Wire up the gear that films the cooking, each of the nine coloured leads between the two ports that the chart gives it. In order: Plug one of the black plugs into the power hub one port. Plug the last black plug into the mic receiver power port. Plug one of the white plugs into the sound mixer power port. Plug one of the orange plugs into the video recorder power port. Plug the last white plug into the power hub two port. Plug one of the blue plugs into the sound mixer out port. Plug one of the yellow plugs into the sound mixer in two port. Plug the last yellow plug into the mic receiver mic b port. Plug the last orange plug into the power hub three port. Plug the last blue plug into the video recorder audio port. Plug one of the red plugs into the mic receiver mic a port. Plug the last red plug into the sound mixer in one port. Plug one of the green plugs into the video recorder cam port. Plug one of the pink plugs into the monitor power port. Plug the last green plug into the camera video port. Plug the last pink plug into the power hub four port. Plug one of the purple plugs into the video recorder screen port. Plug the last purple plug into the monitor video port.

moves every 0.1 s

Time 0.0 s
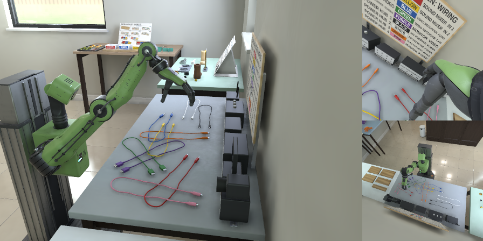C524 R496596516500600500598500482096t515488623i521606624m504606625r487607622e424601510

hold
R500499500
R500495500e500495500
R500490500e501491500
R500486500e501486500
R500482500e500482500
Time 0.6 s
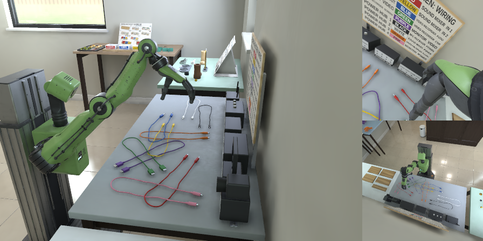C524 R496592516500600500598500482096t515488623i521606624m504606625r487607622e424598510

R500477500e498476501
R500473500e495471501
R500470500e492469502
R501472500e495472501
R501474500e497474501
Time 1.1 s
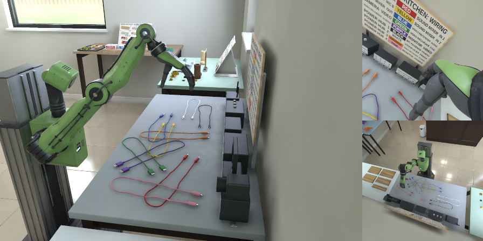C524 R496579515501600499598499482096t515488623i521606624m504606625r487607622e422583511

R502476501e500477500
R501476501e500477500
R501476501e500478500
R501474500e498476500
R501474500e498475500
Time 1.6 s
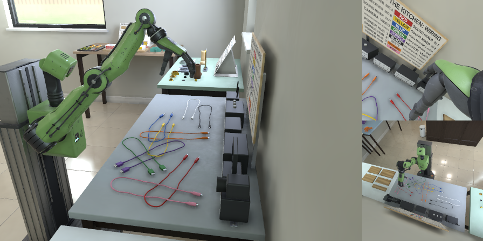C524 R496566516501600499598499482096t515488623i521606624m504606625r487607622e422571511

R500474500e499476500
R501475500e500477500
R501476500e500477500
R501476500e500477500
R501476500e500477500
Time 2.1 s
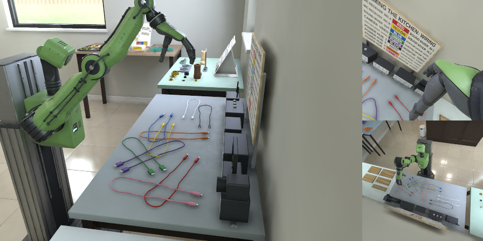C524 R496554516501600499598499482096t515488623i521606624m504606625r487607622e422558511

R501475500e499476500
R501476500e500477500
R501476501e500477500
R501475501e499476500
R501474501e499476500
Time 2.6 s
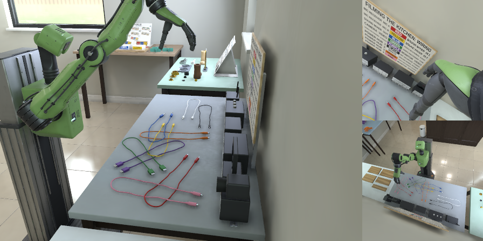C524 R496541516501600499598499482096t515488623i521606624m504606625r487607622e422546511

R500474500e499476500
R501476500e500477500
R501478500e502480499
R501482500e508485499
R501487500e506490499
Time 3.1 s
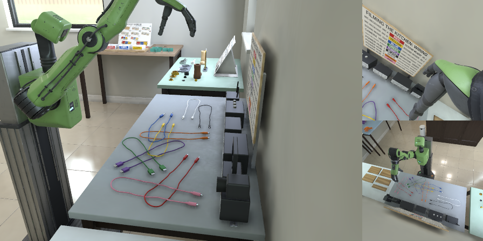C524 R496530516501600500598499482096t515488623i521606624m504606625r487607622e424535511

R501492500e503493499
Re500497500
hold
R499500500
hold
hold
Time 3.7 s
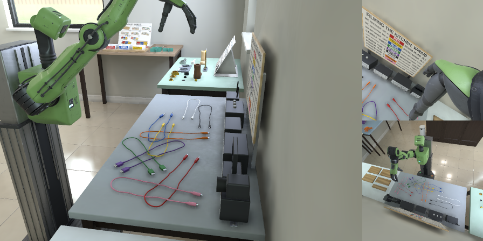C524 R496528516500600500598500482096t515488623i521606624m504606625r487607622e424533510

hold
R500497500
R500493500e499493500
R499488500e501490500
R500484500e502485500
R501481500e499480500
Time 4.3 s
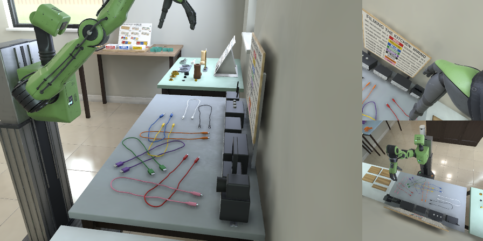C524 R496523516500600500598500482096t515488623i521606624m504606625r487607622e424529510

R500476500e496474501
R500472501e494470501
R500471501e494471501
R500474501e497474501
R501474500e498475500
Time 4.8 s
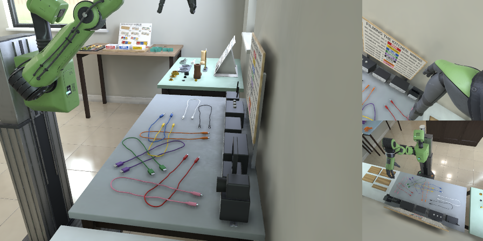C524 R496510516501600499598499482096t515488623i521606624m504606625r487607622e422515511

R501475500e499476500
R501474500e498475500
R501475500e499476500
R501475500e499476500
R501476500e500477500
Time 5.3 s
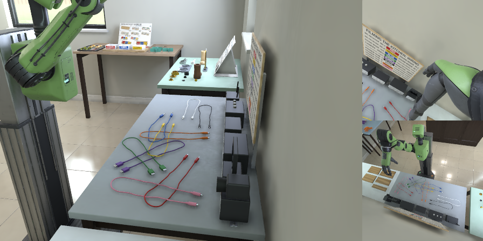C524 R496497516501600499598499482096t515488623i521606624m504606625r487607622e422502511

R501475500e500477500
R501475500e500477500
R501475500e500477500
R501476501e500477500
R501476501e500477500
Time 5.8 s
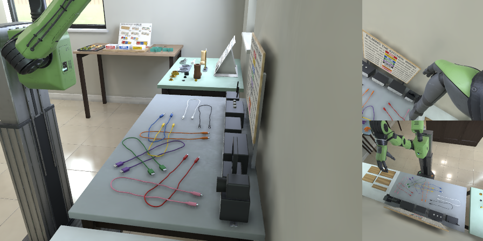C524 R496485516501600499598499482096t515488623i521606624m504606625r487607622e422490511

R501475501e499476500
R500475500e499476500
R500475500e499476500
R501475500e499476500
R501475500e500477500
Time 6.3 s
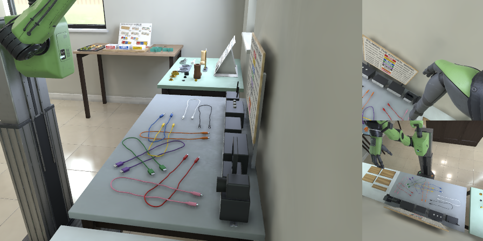C524 R496473516501600499598499482096t515488623i521606624m504606625r487607622e422477511

R501476500e500477500
R501477500e501478500
R501479500e504481499
R500483500e507487499
R501488500e505491499
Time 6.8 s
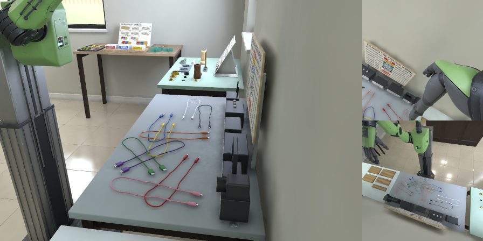C524 R496461516500600500598500482096t515488623i521606624m504606625r487607622e424467510

R500494500e502494500
Re500498500
hold
hold
R500499500
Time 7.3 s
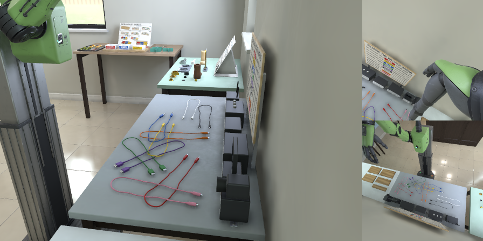C524 R496460516500600500598500482096t515488623i521606624m504606625r487607622e424466510

hold
hold
Ri498500500m500487500r500495501
Ri496500500m500461491r500472499
Ri495500500m501443468r501440477
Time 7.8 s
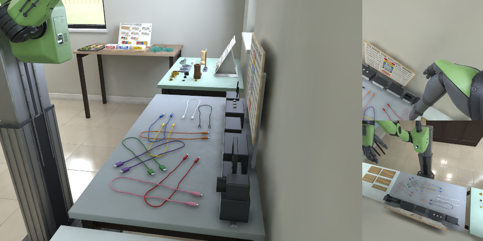C524 R496460516500600500598500482095t515488623i519606624m504590624r487598623e424465510

Rm502453454r502441452
Ri498500500m502477460r505466451
Rr502492467
Rm501499492
Rr500500495
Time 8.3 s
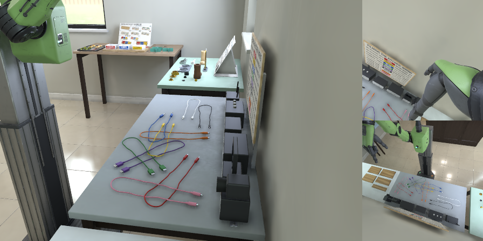C524 R496460516500600500598500482072t515488623i516605624m506544575r490540568e424465510

R502503500500499501500t500506501i499494501r500500498
R507510497499497502500t500512501i500489501
R513521494498495503500t500513501i500488501
R520533490497492504500t500511498i500487493
R525544488496489505500t500511492i500487487
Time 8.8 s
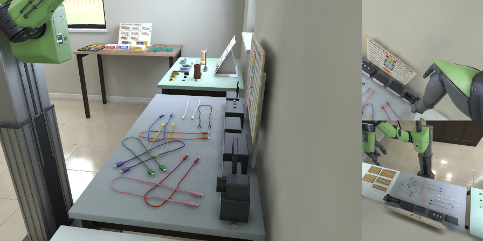C524 R501468513497600497599503489050t515502624i515590624m507543574r490540566e429471509

R527553485495487506500t501513484i501487483
R525558485494486507500t500510485i501490489
R522560485494486507500t500511490i501490495
R519561486495486506500t501511496i501490499
R517562486495487505500t501510499
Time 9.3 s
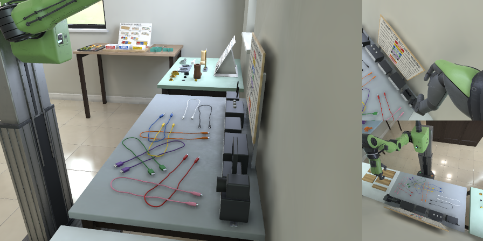C524 R513498505488598485598514512022t516520607i517571608m507543574r490540566e440493504

R514563486495487506500t502509499i501495500
R511563486495486506500t500500499i500499499
R507563487495486505500t500501498i501494497m500500498r500500498
R504564487496487505500t500499500i500498500m499500500r500500499
R501565487496487505500t500502500r500500501
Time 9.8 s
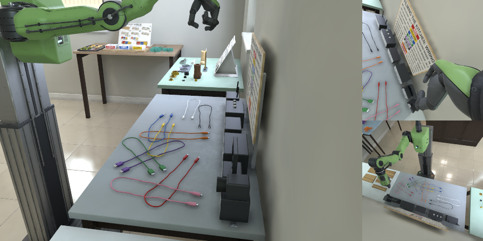C524 R518531498483595473591526534012t517526606i518564606m506543573r490540565e445518501

R498564487496486506500i500500501m500500501r500500501
R495564488496486506500t500508497i501492497m500500498r500500498
R491564489496486505500t500501500i500499500m500500501r500500499
R488564489496486505500t501501501i500502501r500500501
R485563489496486505500t500498502
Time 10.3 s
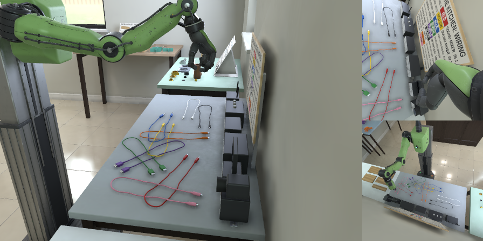C524 R515564491482591462577537553008t517530606i518563607m506543574r490540565e443543499

R483563490497487505500r500500501
R480562491497487505500
R476561491497486505500
R473560491497485505500
R470559492497485506500
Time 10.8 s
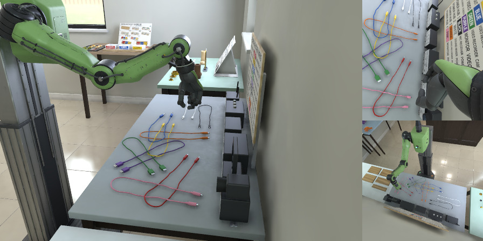C524 R504596486486587452558547567010t517529607i518565608m506543575r490540566e432566498

R468557492497485506500
R465555493497485505500
R462553494498485505500
R461550495498486505500
R464543495498487505500
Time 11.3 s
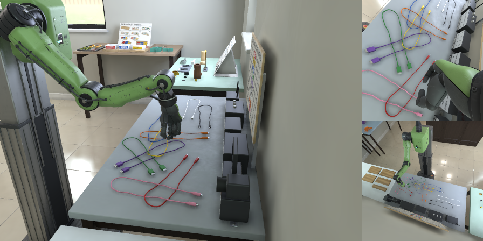C524 R485625482492583445533554577010t517529607i518565608m506543575r490540566e416586499

R468535496499489504500
R476525497499492503500
R484516499499495502500
R492507499500497501500
R498502500
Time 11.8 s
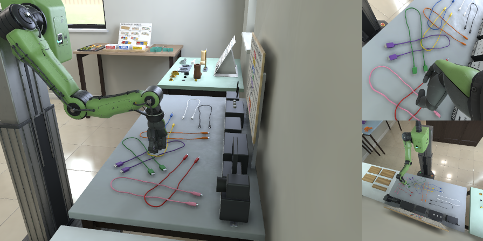C524 R474637481495582443520557580010t517529607i518565608m506543575r490540566e406593499

hold
hold
B500500501
B500500505
B500500512
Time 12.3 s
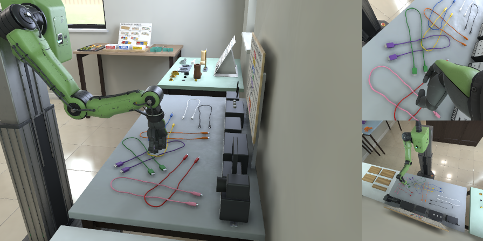C524 R475637482496582443519557580010t517529607i518565608m506543575r490540566e406593499

B500500521
B500500528
B500500535
B500500542
R500500501 B500500549
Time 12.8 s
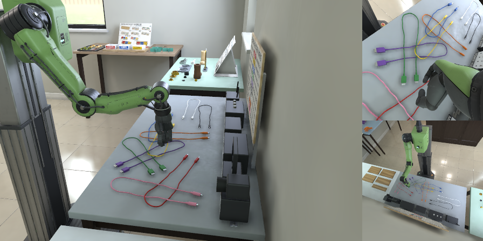C524 R482637497503582443509557582010t517529607i518565608m506543575r490540566e411593506

B500500555
B500500560
B500500565
B500500570
B500500575
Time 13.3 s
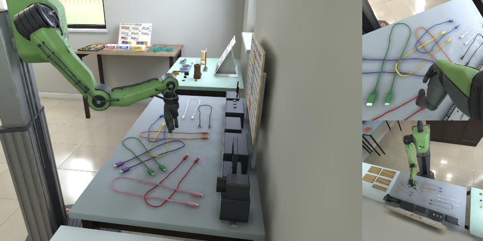C524 R490637529516582445490557582010t517529607i518565608m506543575r490540566e419593520

R501499501 B500500579
B500500582
R500500501 B500500584
B500500586
B500500588
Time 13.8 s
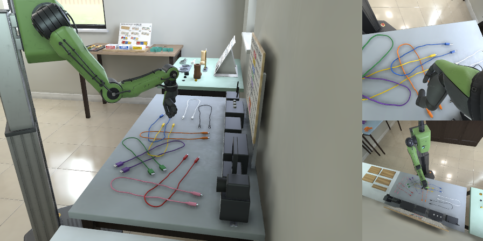C524 R490637572531582452466557575010t517529607i518565608m506543575r490540566e425593542

B500500588
B500500588
B500500587
B500500586
B500500585
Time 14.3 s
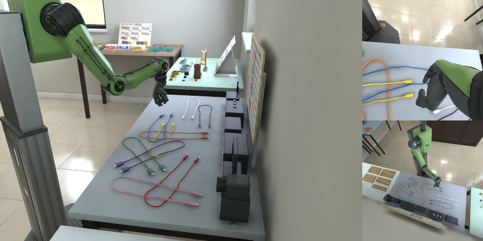C524 R476637614545582464444557561010t517529607i518565608m506543575r490540566e423593565

B500500581
B500500578
B500500574
B500500570
B500500564
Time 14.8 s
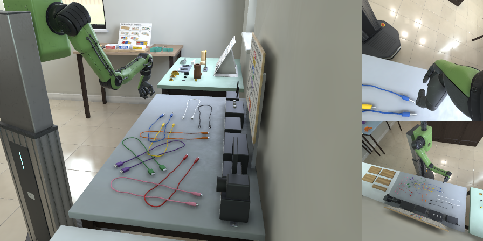C524 R454637646553582478430557543010t517529607i518565608m506543575r490540566e416593585

B500500559
B500500553
R500500499 B500500547
B500500540
B500500533
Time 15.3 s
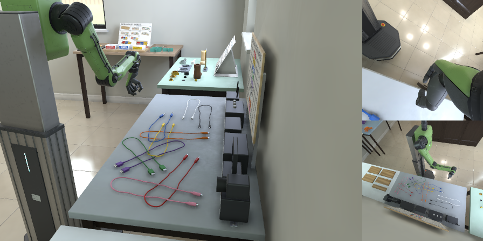C524 R435637662556582487424557531010t517529607i518565608m506543575r490540566e408593596

B500500526
B500500519
B500500511
R501499499 B501500503
B506500493
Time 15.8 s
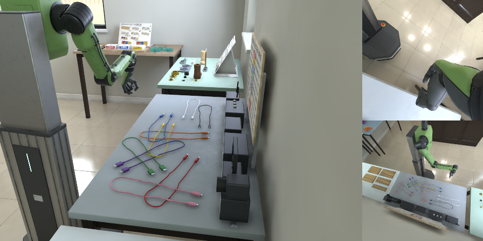C524 R430636666557582490423557527010t517529607i518565608m506543575r490540566e405593599

B515500482
B526499470
B536499459
R502502502 B544498449
B552497440
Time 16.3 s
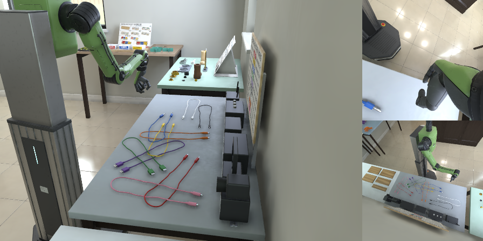C524 R451636670555582482427557537010t517529607i518565608m506543575r490540566e416593606

B559496433
B564496428
B568495424
B570495420
R501501499500501500500 B572495419
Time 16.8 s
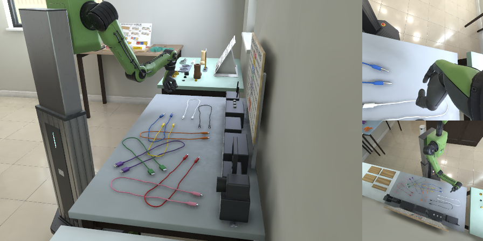C524 R494637670548582468440557556010t517529607i518565608m506543575r490540566e442593618

B571495419
B570494420
B567495424
R500499499 B562496431
B556496438
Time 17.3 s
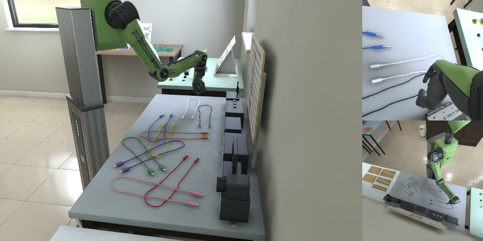C524 R536637657537582456458557570010t517529607i518565608m506543575r490540566e472593622

B549497444
R499499499 B541498455
R499499500500499500500 B532498466
B522499475
B512499488
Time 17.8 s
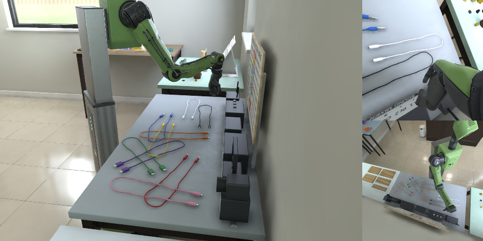C524 R555637648531582451467557575010t517529607i518565608m506543575r490540566e489593621

R498499500
hold
R499499500
hold
hold
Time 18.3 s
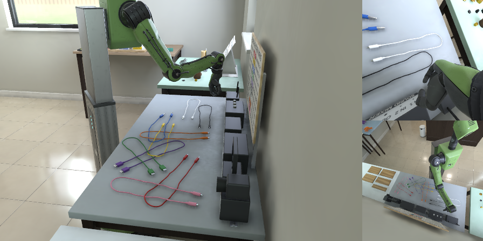C524 R555637648531582451467557575010t517529607i518565608m506543575r490540566e489593621

hold
hold
hold
hold
hold
R491497497498498504500
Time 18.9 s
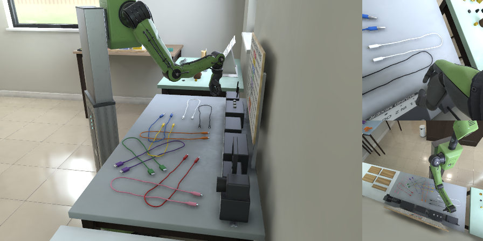C524 R555637647531582451467557575010t517529607i518565608m506543575r490540566e489593621

R482495495496494508500
R478496494496487510500
R480502492496480511500
R485518482494475514500
R491534471492473517500
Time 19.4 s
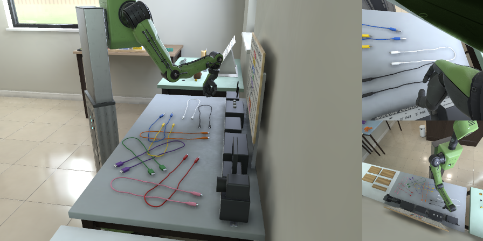C524 R546638643529583453439554558010t517529607i518565608m506543575r490540566e488594621

R495540460491475521500
R496537455491478524500
R495530451492482525500
R495521451494484525500
R495513451498486524500
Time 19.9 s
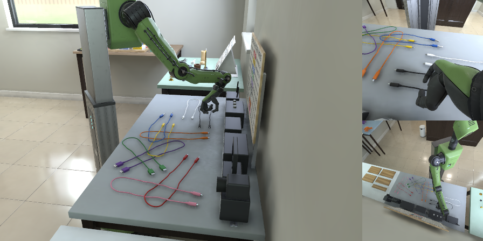C524 R542656619512585449406526522010t517529607i518565608m506543575r490540566e500589615

R495507453501488522500
R493505463502491517500
R493504476502494511500
R495502489501497505500
R498500496
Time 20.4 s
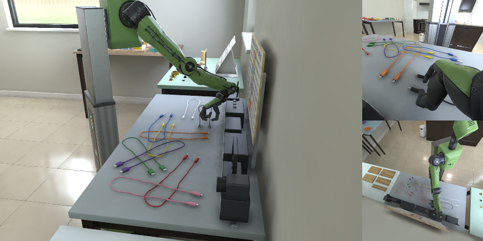C524 R539658603496588452400500508010t517529607i518565608m506543575r490540566e507583610

R499500499
R500500500500500500500
R500500500
R500500500
R500503497502498499500
R501507493504495498500
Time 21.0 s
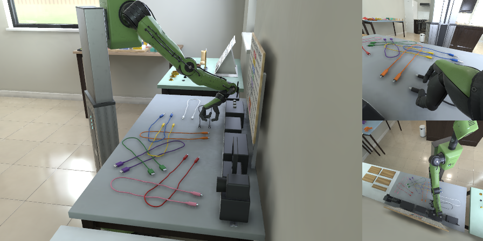C524 R539659602497588453400500506010t517529607i518565608m506543575r490540566e507584609

R501511490505493497500
R502514490506492496500
R501514492505494497500
R501513495503496498500
R500509498
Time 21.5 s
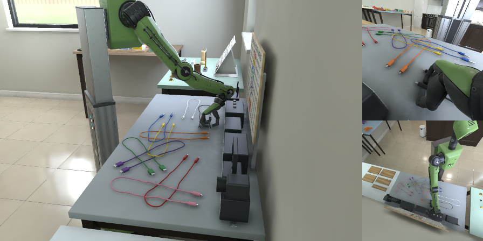C524 R540666598506592460400505496010t517529607i518565607m506543575r490540566e502588605

R501506500
Rt500505500i500497501
hold
R500505500500500499500
Ri499497502
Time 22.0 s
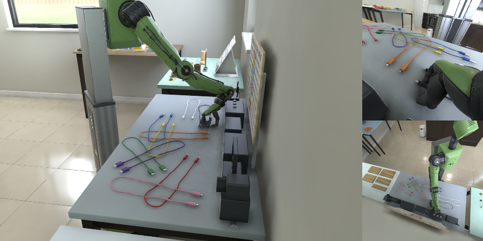C524 R540666599506592461400505495005t518533606i519562606m506543575r490540566e503588606

hold
Rt499499500i499497502
Rt499496500i500497502
R501505500
Ri500497502
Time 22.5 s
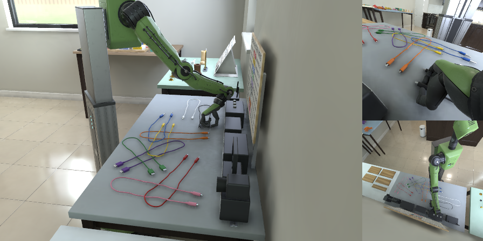C524 R540666599506592461400505495004t518532606i519559606m506543574r490540566e503588606

Ri500497502
Rt500499501
Ri500497502
Rt500506498i500497499m500500499r500500499
Rt501513494i501491495m500500497r500500497
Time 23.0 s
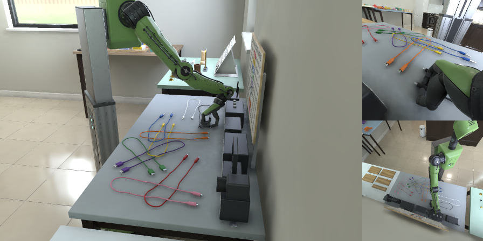C524 R540666599507592461400505495003t518532606i519555606m506543574r490540566e503588606

Rt502519490i503486491
Rt502517491m500500497r500500497
Rt502517492i503484492m500500497r500500497
Rm500500497
Rt502517491i503484491m500500497r500500497
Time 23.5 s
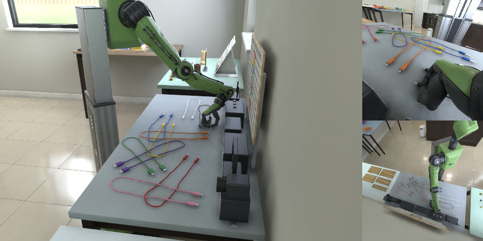C524 R540666599507592461400505495000t518535605i519556606m506543569r490540561e503588606

hold
Rm500500497r500501497
R501503498500500499500
R504500498500499498500m500500497r500501498
R507495498501499495500
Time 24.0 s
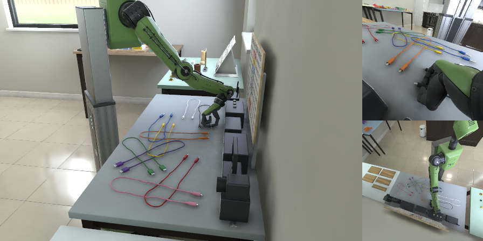C524 R541666599508592461400506495000t518535605i519556607m506543566r490541558e502588605

R509490500501498493500i503483489m500501498r500501498
R506486506502498490500t502515491i503485489m500501498
R503486515505497486500t501511494i502488492
R500484524506499480500t501507496i501492495m500501498r500501499
R499478530507506474500t501506497
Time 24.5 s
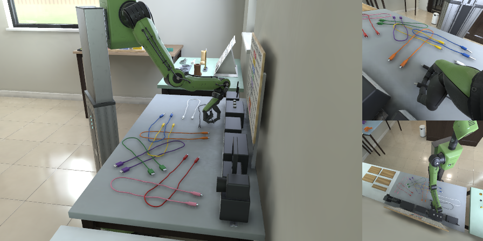C524 R545659605529590467404529493000t517535606i519556607m506545563r490543556e490597601

R499472530508514472500t501509495i502490493m500501500
R500467524507523473500t502511494i503488492
R501466518507530476500t502513493i503486491
R500468514507534480500t502515492i503485490
R498473511507536484500t502517490i504483488
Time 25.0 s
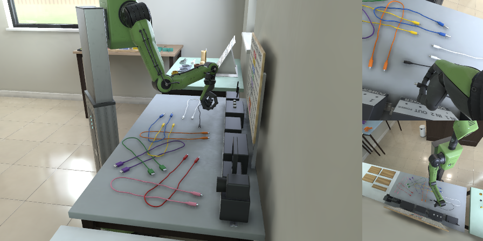C524 R545642616552575458433566534001t518535606i519555607m506546562r490543555e477602599

R496476509507537487500
R496480508508538489500t502519489i504481487
R495483506508538490500t502519490
R495486504508538491500
R496488503508538492500
